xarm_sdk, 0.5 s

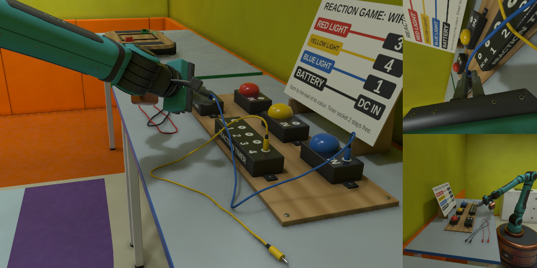R 594 202 122, 85 27 -45, -29 -48 -83, 10. Camera 174 -626 418, 41 83 -39, 90 -44 1
arm.set_servo_cartesian([594.4, 202.1, 121.9, -118.5, -19.2, -62.2])
arm.set_gripper_position(81)

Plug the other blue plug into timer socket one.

arm.set_servo_cartesian([630.2, 174.7, 135.6, -150.0, -43.5, -42.6])
arm.set_gripper_position(0)
